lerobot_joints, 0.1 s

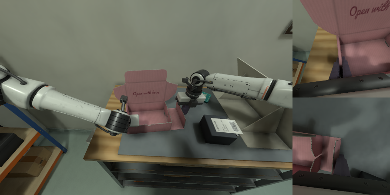R joints 87 36 -102 77 -85 73 -145, 540 -207 22, -1 8 -100, 10 -99 -8, 0. L joints 96 24 -121 116 -135 72 -67, 495 103 36, 58 6 -82, 10 -99 0, 9. Torso joints 364. Base. Head 0 42. Camera 152 0 520, 74 0 -67, 0 -100 0
{"right_j1.pos": 87.3, "right_j2.pos": 35.7, "right_j3.pos": -102.3, "right_j4.pos": 77.1, "right_j5.pos": -84.8, "right_j6.pos": 73.4, "right_j7.pos": -145.5, "right_grip.pos": 0, "left_j1.pos": 96.3, "left_j2.pos": 23.9, "left_j3.pos": -121.2, "left_j4.pos": 116.2, "left_j5.pos": -134.7, "left_j6.pos": 72.0, "left_j7.pos": -66.6, "left_grip.pos": 7, "t1.pos": 364.1, "forward.pos": 0.0, "left.pos": 0.0, "turn_left.pos": 0.0, "pan.pos": 0.0, "tilt.pos": 42.1}

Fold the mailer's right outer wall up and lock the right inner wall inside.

{"right_j1.pos": 85.0, "right_j2.pos": 39.2, "right_j3.pos": -98.1, "right_j4.pos": 75.6, "right_j5.pos": -78.3, "right_j6.pos": 71.6, "right_j7.pos": -152.4, "right_grip.pos": 0, "left_j1.pos": 95.4, "left_j2.pos": 23.9, "left_j3.pos": -121.9, "left_j4.pos": 115.6, "left_j5.pos": -135.6, "left_j6.pos": 71.0, "left_j7.pos": -66.6, "left_grip.pos": 0, "t1.pos": 363.4, "forward.pos": 0.0, "left.pos": 0.2, "turn_left.pos": 0.0, "pan.pos": -0.1, "tilt.pos": 42.1}
